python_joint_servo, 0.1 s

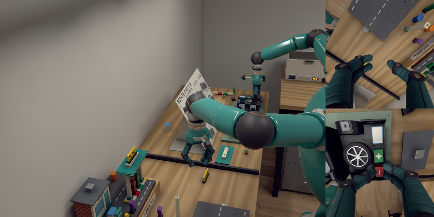R joints 120 88 -121 88 109 -66 91, 497 -466 870, -2 -4 -100, 26 -96 4, 13, tips 0 -16 144, 12 14 146, -12 14 146. L joints 139 96 -118 114 -72 78 90, 430 355 972, -1 0 -100, 61 79 0, 32, tips 0 25 146, 12 -24 146, -12 -24 147. Torso joints 428. Base. Camera -32 1205 1688, 52 -73 -46, -83 -55 -6
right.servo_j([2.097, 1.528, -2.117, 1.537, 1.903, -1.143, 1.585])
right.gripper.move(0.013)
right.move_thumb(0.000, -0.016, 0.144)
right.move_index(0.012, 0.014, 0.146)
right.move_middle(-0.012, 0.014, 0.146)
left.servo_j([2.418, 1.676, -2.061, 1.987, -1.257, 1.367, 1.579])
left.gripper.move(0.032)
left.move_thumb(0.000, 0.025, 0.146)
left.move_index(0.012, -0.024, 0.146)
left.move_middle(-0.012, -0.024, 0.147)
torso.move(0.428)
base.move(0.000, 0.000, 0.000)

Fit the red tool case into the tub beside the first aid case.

right.servo_j([2.098, 1.529, -2.116, 1.538, 1.902, -1.145, 1.585])
right.gripper.move(0.000)
right.move_thumb(0.000, -0.017, 0.144)
right.move_index(0.012, 0.015, 0.146)
right.move_middle(-0.012, 0.015, 0.146)
left.servo_j([2.417, 1.677, -2.062, 1.988, -1.257, 1.366, 1.579])
left.move_thumb(0.000, 0.025, 0.145)
